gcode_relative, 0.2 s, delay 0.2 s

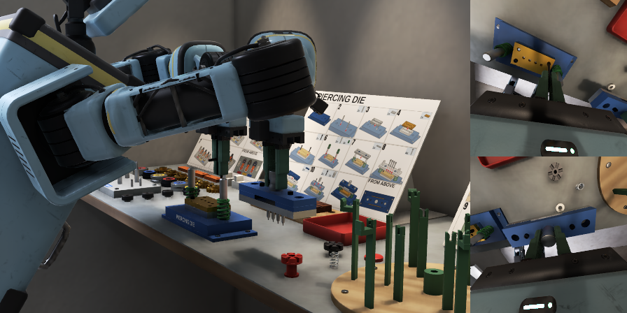R 436 -237 143, 1 0 -100, 8 -100 0, 24. L 433 -7 130, 0 0 -100, 27 -96 0, 4. Base. Camera -185 -1345 384, 43 89 -15, 90 -44 0

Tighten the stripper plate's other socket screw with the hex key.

T1 G91 G1 X0.0 Y0.0 Z0.0 A0.0 B0.0 C0.0 S0.3
T2 G91 G1 X-0.4 Y0.1 Z-0.1 A-0.3 B-0.4 C-23.1 S0.4
